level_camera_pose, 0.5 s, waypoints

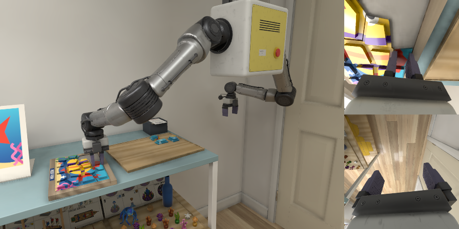R 381 347 1493, 0 100 0, 77 0 64, 94. L -316 395 870, 0 100 0, 90 1 43, 23. Base. Camera 1287, 0 23 97, 100 2 0
R595587623500600500577500564094 L421599467500600500590501543023 B500500500

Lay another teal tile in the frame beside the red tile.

L421599467500600500590501543038
